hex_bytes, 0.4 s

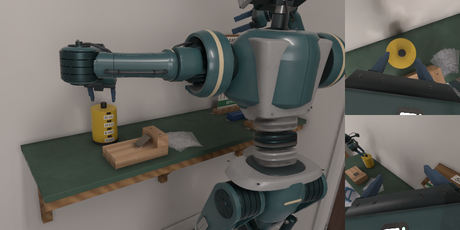R 268 56 1273, -84 40 36, 21 -36 91, 110. L -249 339 1073, -2 88 47, 100 0 4, 68. Base. Camera 524, 2 35 94, 100 -5 0

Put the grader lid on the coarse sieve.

80080080080080080000077C9AC52F9767E853B00A800800800
